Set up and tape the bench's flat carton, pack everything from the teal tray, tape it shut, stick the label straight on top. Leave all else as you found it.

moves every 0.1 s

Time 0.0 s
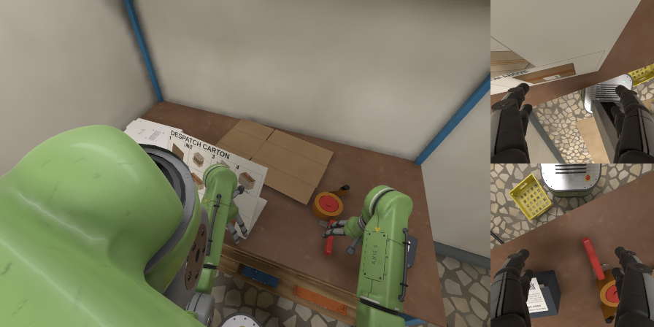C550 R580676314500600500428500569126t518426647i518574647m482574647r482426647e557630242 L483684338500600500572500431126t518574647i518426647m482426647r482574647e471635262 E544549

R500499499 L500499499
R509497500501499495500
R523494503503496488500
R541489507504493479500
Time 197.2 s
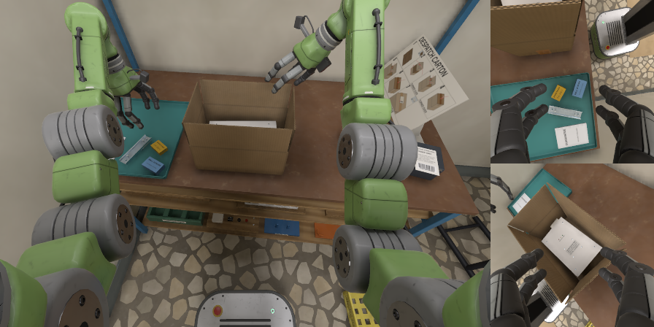C556 R528599391450584520569524568084t519450646i518550647m482550647r482450647e554575306 L418625381517598488469493405077t518547647i518454647m482454646r482546647e429576315 E500555

R513501492508481502500t500507500i500491500m500492500r500508500 L466517481505528501500t500493500i500509500m500510500r500490500e489517489
R513503492508481502500t500498500i500499500m500499500r500500499e507499503 L466517480505528502500t500501500i500501500m500500501r500499500e489518488
R512504493509482501500t500498500i500497500m500497500r500503500e506498503 L466518479504528502500t500499500i500503500m500503500r500497500e489519487
R512504494509482501500t500505500i500489499m500488499r500512499 L466519478504528502500t500499500i500499500m500499500r500501500e490519486
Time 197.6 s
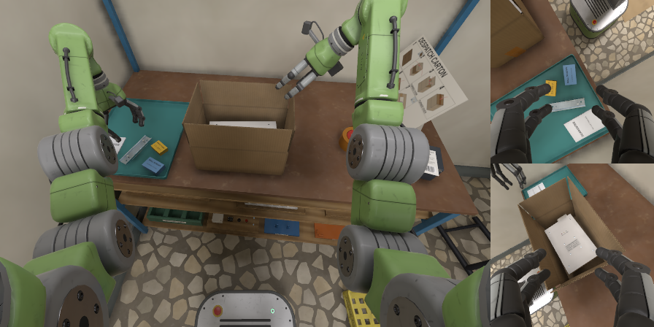C555 R533601388444581516548515587076t519452646i518544647m482545647r482455646e558576305 L403633373511599489435498424069t518544647i518459647m482459647r482541647e424584309 E500555

R512505493509481502500t500503500i500501500m500499500r500500501 L465520476504529501500e489519483
R513506493509481502500t500506500i500493500m500493500r500507500 L465521475504529501500t500496500i500501500m500501500r500499500e490519482
R512507493509481502500t500501500i500504500m500504500r500496500e506501504 L465521474504528501500i500507499m500507499r500493499e490522481
R512508493508481501500i500499500m500499500r500501500 L465522473505528502500t500499500i500502500m500502500r500498500
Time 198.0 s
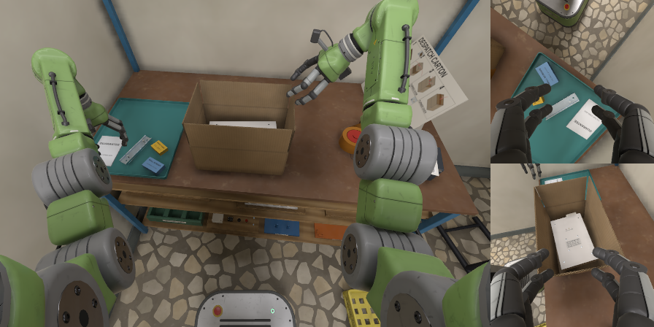C555 R537603386438578511522504597065t519458646i518539647m482539647r482461647e562576306 L388642364506599491410501456063t518540647i518461647m482461647r482539647e420592301 E500555

R511508493508481501500t500501500i500502500m500502500r500498500 L466523471505529502500t500496500i500505500m500505500r500495500
R512511494509481502500i500499500m500499500r500501500 L466525467504529501500t500489498i500512498m500512498r500488498
R512513494509481502500t500505500i500493499m500493499r500507499 L465527463504529501500t500497500i500501500m500501500r500499500
R511514494508483501500t500502500i500498500m500498500r500502500 L468526464504526501500t500499500i500499500m500498500r500501500
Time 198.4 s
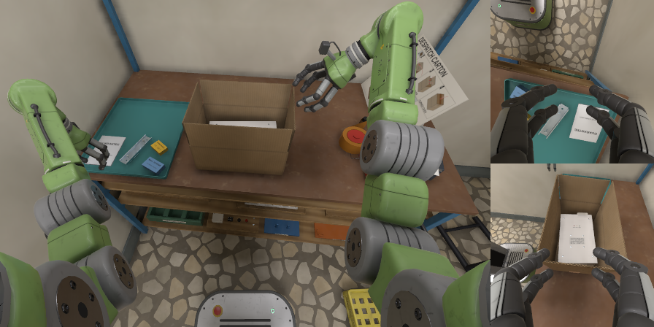C555 R541607384435576504499494600065t519459646i518540647m482539647r482460647e565577308 L376650353502600496400502490048t518533646i518469646m482469646r482531646e416606291 E500555

R509512494506487501500t500504500i500496500m500496500r500505500 L474523469503521501500m500495501
R506510495504491501500t500501500i500502500m500502500r500498500 L483515478502515501500
R503505497502495500500m500502500 L492507489
Ri500502500
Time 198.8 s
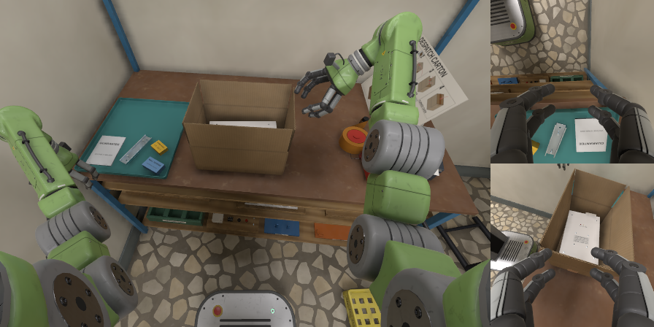C555 R544612382434575498481485597059t519462647i518537646m482537646r482463646e567578309 L366659343501600500402501518053t518535646i518466646m482465646r482535646e414614285 E500555

Rr500499500 L501499499500500501500
hold
hold
hold
hold
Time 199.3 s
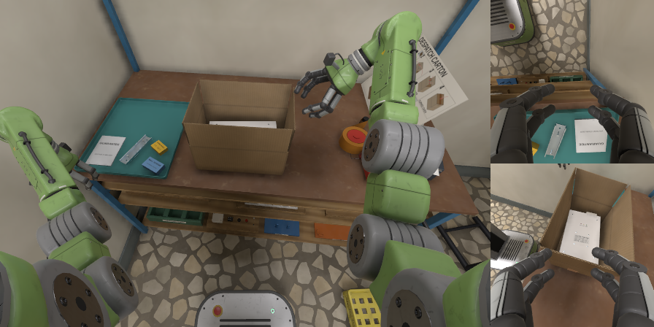C555 R544612382434575498481486597060t519462647i518538646m482538646r482462646e567578309 L366659342500600500402500518053t518535646i518466646m482465647r482535646e414614285 E500555

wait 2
B501502496
R500498498 B505507484
B511514467
B516522450
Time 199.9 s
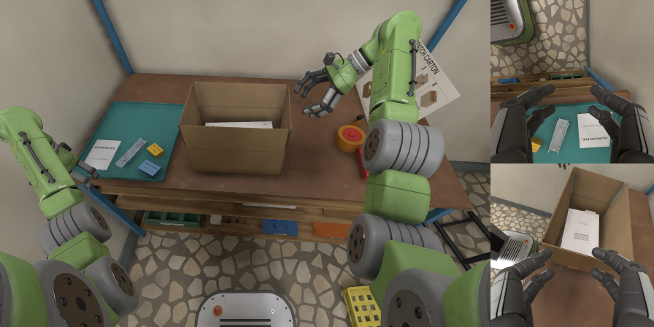C555 R544611382434575498481485597060t519462647i518538646m482538646r482462646e566578310 L366659343500600500402500518053t518535646i518466646m482465647r482535646e414614288 E500555

B520527438
B522529433
R499499499 B522528435
L501498498 B518524443
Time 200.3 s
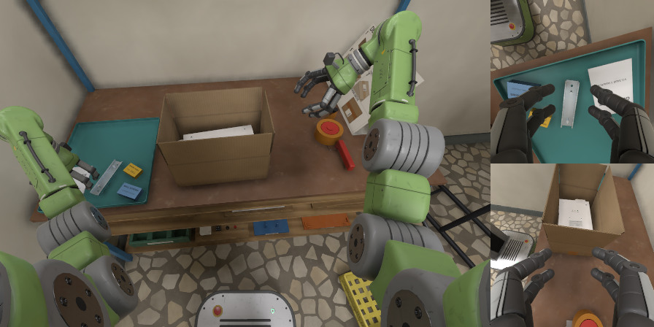C556 R544611382434575498481486597060t519462647i518538646m482538646r482462646e567578309 L366660342500600500402500518053t518535646i518466646m482465647r482535646e415614285 E500555

R503499497 B514518456
B508511475
hold
hold
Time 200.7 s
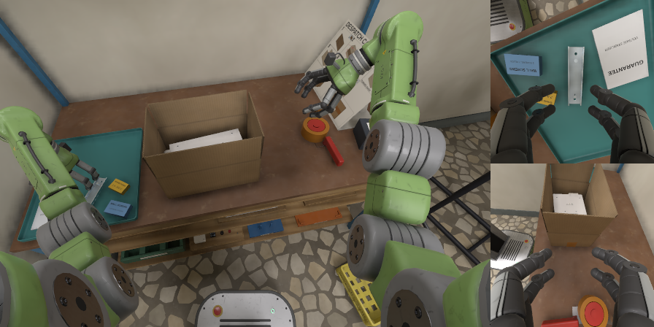C556 R545611382434575498481486597060t519462647i518538646m482538646r482462646e567577308 L366659342500600500402500518053t518535646i518466646m482465647r482535646e415614284 E500555

hold
hold
hold
hold
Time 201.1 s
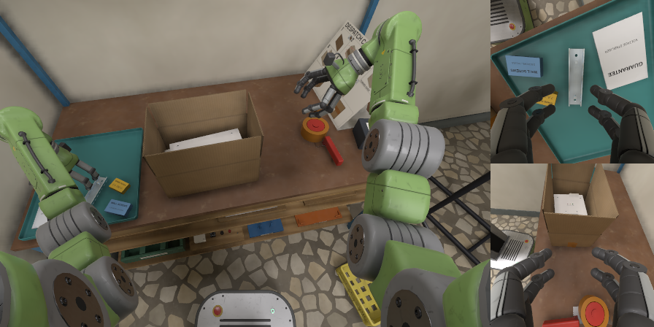C555 R544611382434575498481486597060t519462647i518538646m482538646r482462646e567578310 L366659342500600500402500518053t518535646i518466646m482465647r482535646e414614285 E500555

hold
hold
hold
hold
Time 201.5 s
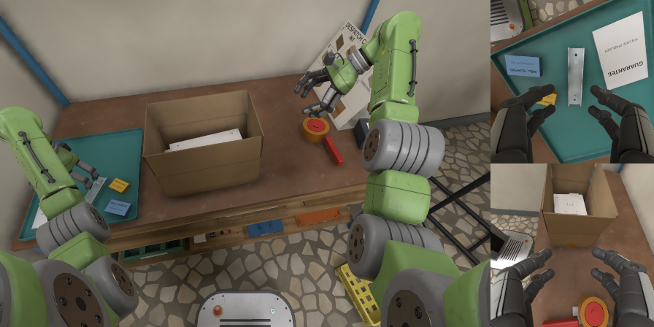C555 R544611382434575498481486597060t519462647i518538646m482538646r482462646e567578309 L366659342500600500402500518053t518535646i518466646m482465647r482535646e414614285 E500555

L499507498
L498515497
L496525496
L495529495
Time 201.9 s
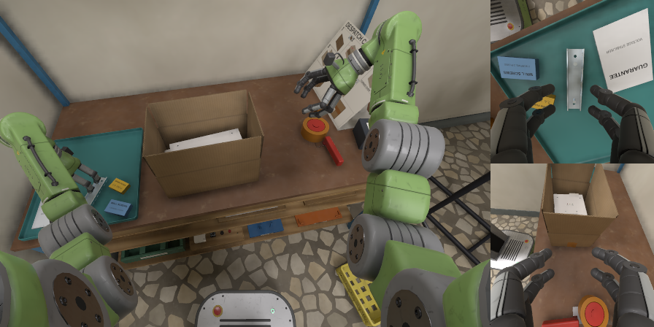C555 R544611382434575498481486597060t519462647i518538646m482538646r482462646e567578309 L365663342500600500402500518053t518535646i518466646m482465647r482535646e414617284 E500555

L496529495
L498525496
L500522498501499501500
L501518499
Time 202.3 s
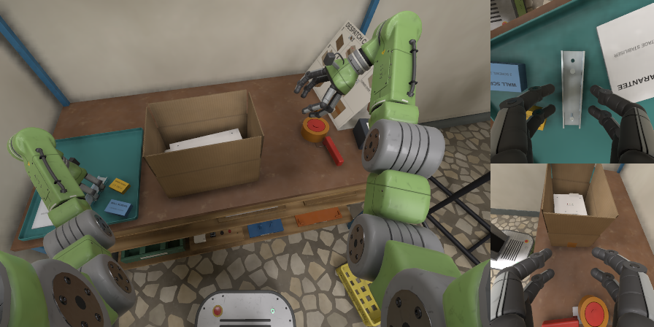C555 R544611382434575498481486597060t519462647i518538646m482538646r482462646e567578309 L364676341500600500401500517053t518535646i518466646m482465647r482535646e414621283 E500555

L501511499
hold
hold
Lt500498500i500502500m500503500r500498500
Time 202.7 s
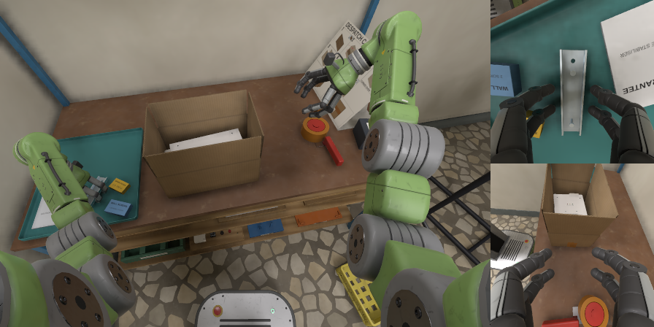C555 R544611382434575498481486597060t519462647i518538646m482538646r482462646e567578309 L364679341500600500401500517053t518535646i518466646m482465647r482535646e415622282 E500555

Lt500492500i500508500m500508500r500492500
Lt500488500i500511500m500512500r500488500
Lt500498500i500501500m500502500r500499500
Lt500494498i500510498m500511497r500490498
